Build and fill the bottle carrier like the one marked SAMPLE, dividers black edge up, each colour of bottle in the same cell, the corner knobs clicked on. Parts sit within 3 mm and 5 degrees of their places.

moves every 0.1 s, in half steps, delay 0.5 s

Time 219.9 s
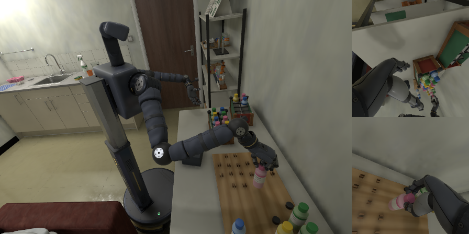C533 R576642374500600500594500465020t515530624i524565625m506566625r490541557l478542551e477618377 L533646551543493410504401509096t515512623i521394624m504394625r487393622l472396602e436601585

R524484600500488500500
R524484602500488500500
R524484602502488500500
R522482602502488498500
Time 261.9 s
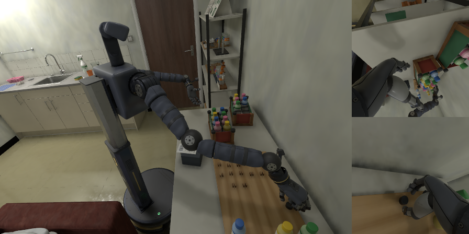C533 R599677347500600500577500437040t515519625i524574626m507574626r490540566l478539560e505617391 L533646551543493410504401509096t515512623i521394624m504394625r487393622l472396602e436602585

Ri500494500m500494500
Rt500500499i500494500
Rt501505499i499498499m500497499
Rt501511497i499497498m500496497r500500498l501500498
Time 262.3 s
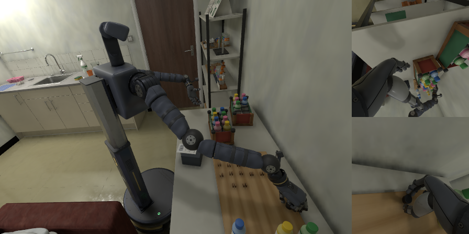C533 R599682348500600500577500437027t515525625i524567626m507567626r490540566l478539560e506617393 L533646551543493410504401509096t515512623i521394624m504394625r487393622l472396602e436602585

Rt502518496i499495498m499494497r500500497
Ri499494498l501501497
Rt501515496i499493498r500500497
Rm500492497r500500497l501500497
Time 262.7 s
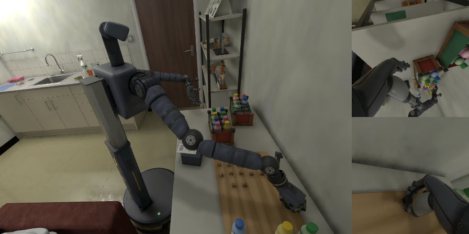C533 R598682348501600500577500437022t515525625i524562626m507563626r490540566l478539560e506618393 L533646551543493410504401509096t515512623i521394624m504394625r487393622l472396602e436602585

Rl500500498
Rr500500497l500500498
Rl500500498
R502496502
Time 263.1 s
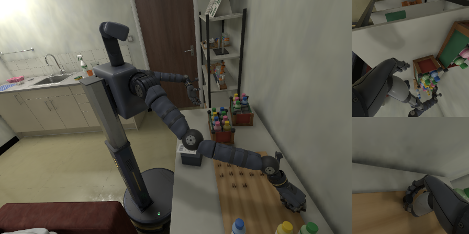C533 R598682348500600500577500437019t515529624i524563625m506564626r490540563l479540557e506618393 L533646551543493410504401509096t515512623i521394624m504394625r487393622l472396602e436602585

R503478517500496500500r500501498l500501498
R505458538500492500500
R506454564500486500500
R508458587500482500500t500514496r500501499l500501498
R510464599500480500500
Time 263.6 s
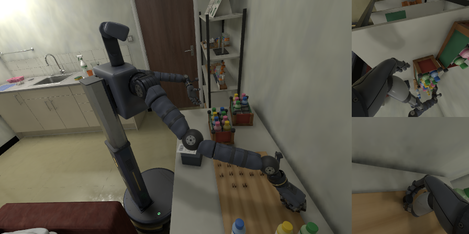C533 R598682348500600500577500437019t515529624i524563625m506563626r490540559l479540554e506618393 L533646551543493410504401509096t515512623i521394624m504394625r487393622l472396602e436602585

R513470604500478502500
R513474604502478502500r499501499
R513476604502478500500
R513478604502478500500
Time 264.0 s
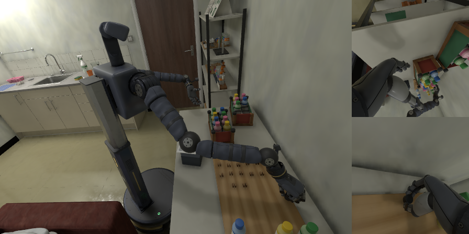C533 R600675356501600500581499442019t515529624i524563625m506563626r490541558l478541552e502620391 L533646551543493410504401509096t515512623i521394624m504394625r487393622l472396602e436602585

R513480604502478500500e512502512
R513482604502478500500
R514482602500478500500
R513482604500478500500
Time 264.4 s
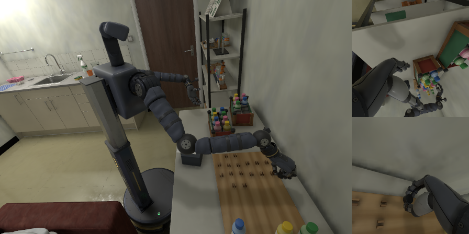C533 R602667381500600499590500457019t515529624i524563625m506564626r490542556l478542551e500624394 L533646551543493410504401509096t515512623i521394624m504394625r487393622l472396602e436602585

R511482604502478500500
R511484604502478500500
R513484604500478500500
R513486604500476500500
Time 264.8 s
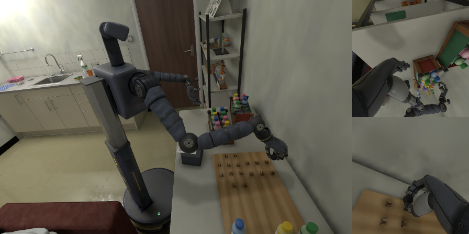C533 R605663404500600500596500473019t515529624i524563625m506564626r490542556l478542551e504625398 L533646551543493410504401509096t515512623i521394624m504394625r487393622l472396602e436602585

R513486604502476498500
R511484604502478500500
R511484604502478500500
R513484604500478500500
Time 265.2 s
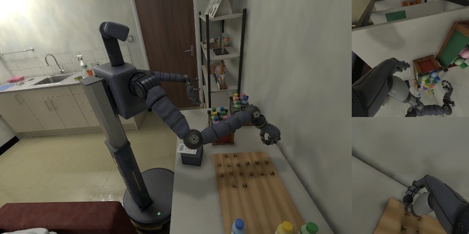C533 R608660427500600499599500489019t515529624i524563625m506564626r490542556l478542551e510625405 L533646551543493410504401509096t515512623i521394624m504394625r487393622l472396602e436602585

R513484604500478500500
R513484604502478498500
R511488604502478498500
R511492604500478500500
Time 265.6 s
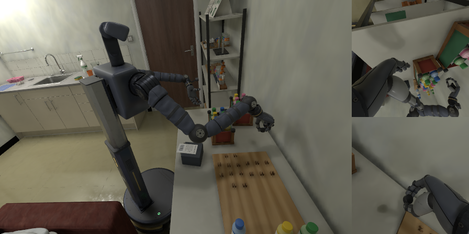C533 R611656450500600500600500507019t515529624i524563625m506564626r490542556l478542551e517624415 L533646551543493410504401509096t515512623i521394624m504394625r487393622l472396602e436602585

R512498600500480500500
R510512579500484498500
R505524552500490498500
R502518523502494500500
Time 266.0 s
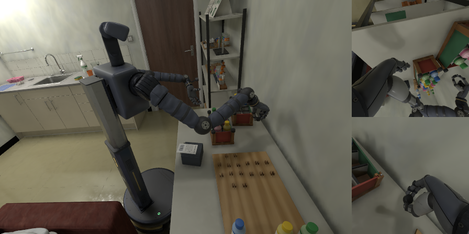C533 R613653471500600500598500521019t515529624i524563625m506564626r490542556l478542551e522623426 L533646551543493410504401509096t515512623i521394624m504394625r487393622l472396602e436602585

R501506506502498500500
hold
hold
R500502500
